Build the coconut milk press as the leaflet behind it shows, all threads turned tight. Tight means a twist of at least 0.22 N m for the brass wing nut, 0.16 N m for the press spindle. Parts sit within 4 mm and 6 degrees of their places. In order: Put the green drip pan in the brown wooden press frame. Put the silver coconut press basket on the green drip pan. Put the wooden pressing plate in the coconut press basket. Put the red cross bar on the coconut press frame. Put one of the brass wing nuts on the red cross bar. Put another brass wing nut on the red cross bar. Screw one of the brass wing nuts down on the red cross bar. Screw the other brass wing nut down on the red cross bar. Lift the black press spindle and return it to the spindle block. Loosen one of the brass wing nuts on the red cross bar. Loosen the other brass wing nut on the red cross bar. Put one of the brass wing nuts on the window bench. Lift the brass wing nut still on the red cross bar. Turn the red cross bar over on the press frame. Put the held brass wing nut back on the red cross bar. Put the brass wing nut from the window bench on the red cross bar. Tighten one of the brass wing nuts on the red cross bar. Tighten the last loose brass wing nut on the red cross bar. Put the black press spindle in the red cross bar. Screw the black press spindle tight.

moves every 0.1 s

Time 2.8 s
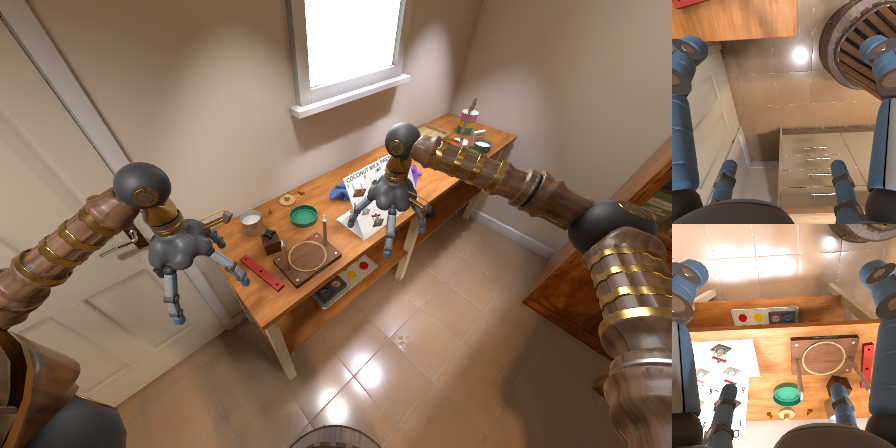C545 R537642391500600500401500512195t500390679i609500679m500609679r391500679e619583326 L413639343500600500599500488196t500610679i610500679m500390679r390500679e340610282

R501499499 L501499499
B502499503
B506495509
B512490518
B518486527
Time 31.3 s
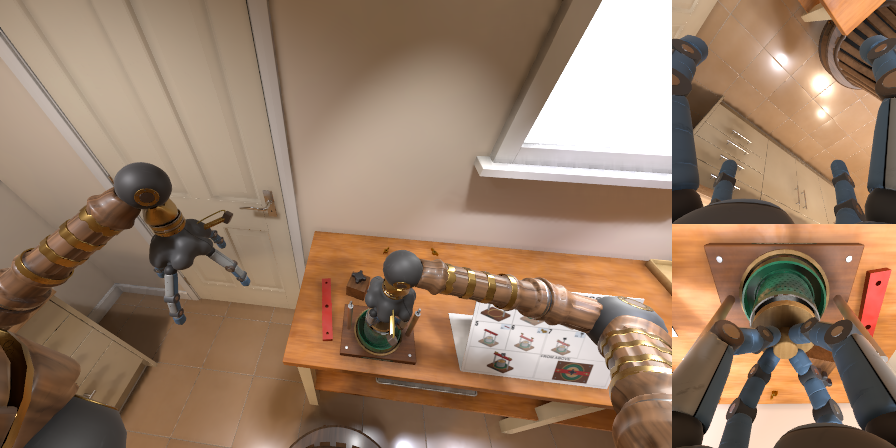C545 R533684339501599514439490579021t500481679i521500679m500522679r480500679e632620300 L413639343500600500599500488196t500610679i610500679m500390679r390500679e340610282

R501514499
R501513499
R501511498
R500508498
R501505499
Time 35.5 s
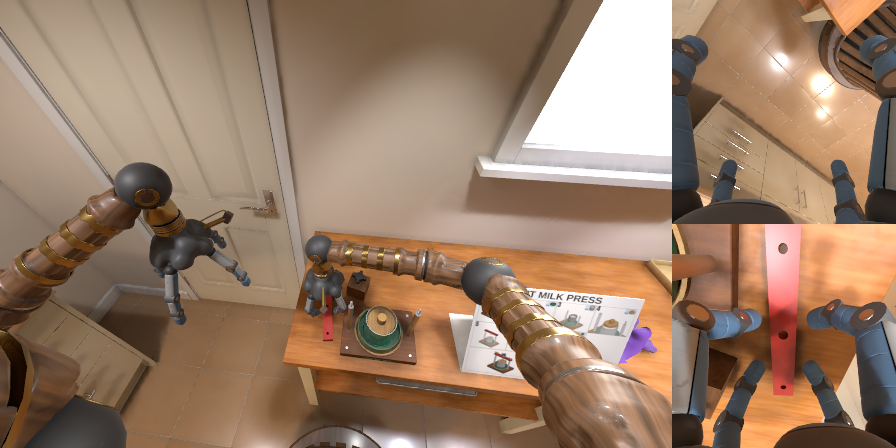C545 R490710363504600497427505568075t500453679i547500679m500547679r453500679e583624327 L414639343500600500599500488196t500610679i610500679m500390679r390500679e341610282

R501505500t500507500i493500500m500493500r508500500
R502510500t500511500i489500500m500489500r512500500
R502512499t500511500i488500500m500489500r512500500
R501511499t500510500i489500500m500489500r507500500
R501509498t500503499i495500498m500495498r506500498
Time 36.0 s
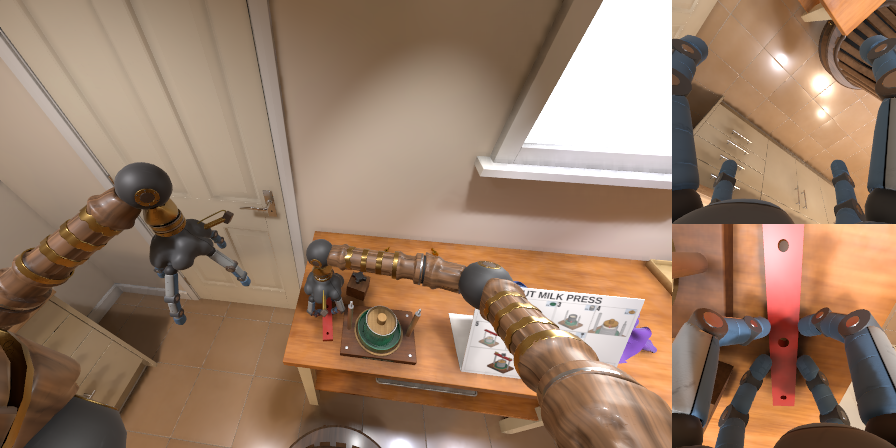C545 R490716364504600497427505568048t500467679i534500679m500535679r465499679e582626326 L414639343500600500599500488196t500610679i610500679m500390679r390500679e341610282

R501506498t500501500i499500500m500499500r501500500
R501505499t500503499i495500498m499495498r506501498
Rt500505499i492499498m499493498r508502498
Rt500507498i491498497m498491497r508502497
Ri490497497r508502497
Rt500508497i489496496m497490497r509503497
Rt500509496i488496495m497490496r510503496
R500500498t500510496i487495495m497489496r511503496
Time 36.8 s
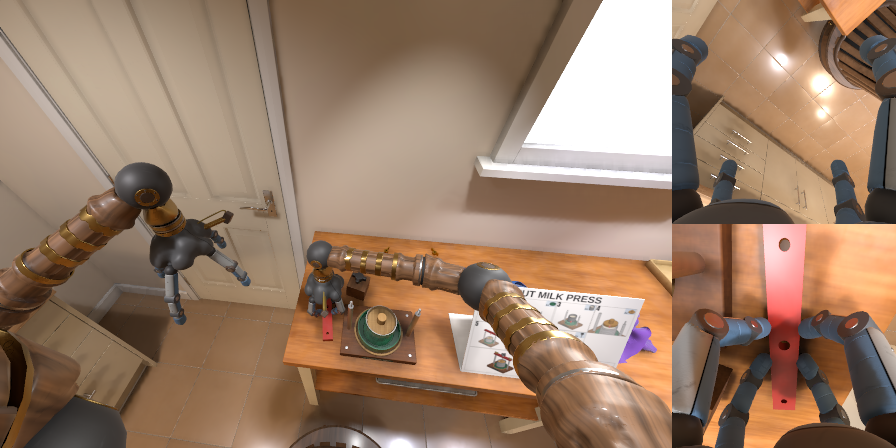C545 R490717364504600497427505568047t500467679i533502678m502533678r468498678e582627326 L414639343500600500599500488196t500610679i610500679m500390679r390500679e341610282

R500493498t500511495i486495494m497488495r512504495
R500485498500499500500t500511495i485494494m496486494r513504494e501492505
R498474499500494500500t500512495i484494493m496485494r514504494e500485509
R494465498500489500500i483493492m496484493r516504493e498482511
R489454494500485501500t500513494i481493491m496483492r517505492e496477514
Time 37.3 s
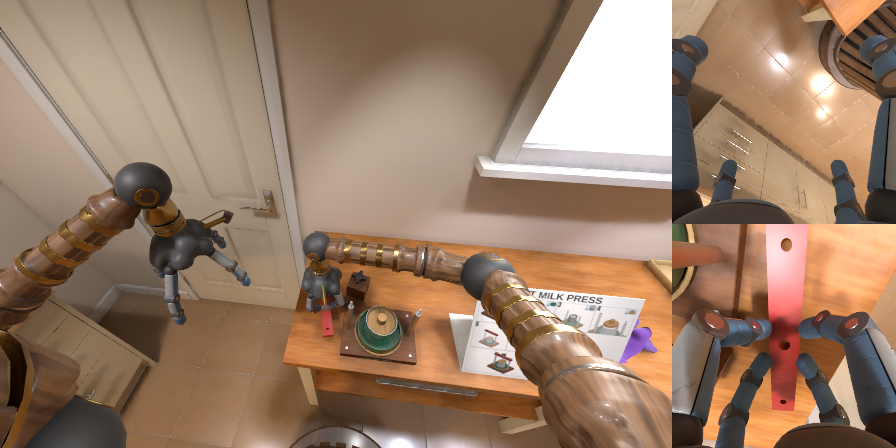C545 R488704363504600497419505559043t500469678i532501678m502531678r469497678e582622329 L414639343500600500599500488196t500610679i610500679m500390679r390500679e341610282

R487446489500481501500e496472516
R490442485500479500500t500511494i483499491m497484492r517503491e499469515
R496441480500479500500e502470513
R505441476500479500500e510472509
R515445473500479500500t500502500i495500498r517504492e517472506
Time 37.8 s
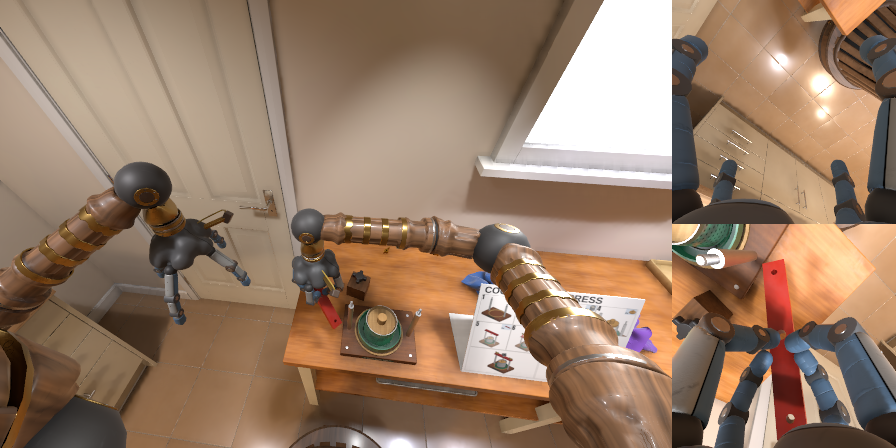C545 R485676354504600500404504527023t500481672i515500669m508523674r472495677e585606336 L414639343500600500599500488196t500610679i610500679m500390679r390500679e341610282

R526452474500477500500t500500501i500500501m492491496r516505492e526472502
R522472483499484500500t500501501i500500502m498498500r505501499
R510492494t500488506i517500509m500517509r483500509
R502500499t500488506i517500509m500517509
hold
